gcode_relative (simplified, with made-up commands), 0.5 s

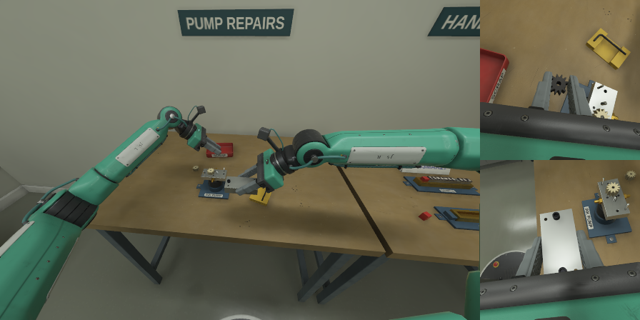R 464 -44 984, 14 75 -65, 98 -18 0, 46. L 687 32 958, 4 -72 -69, -100 -7 1, 23. Camera 142 -9 1328, 78 -7 -62, -9 -100 0

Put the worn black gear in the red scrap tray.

T1 G91 G1 X0.0 Y-0.4 Z0.0 A0.0 B0.0 C0.0 S35.6
T2 G91 G1 X129.3 Y-8.6 Z-29.1 A-0.9 B-0.9 C23.9 S0.0
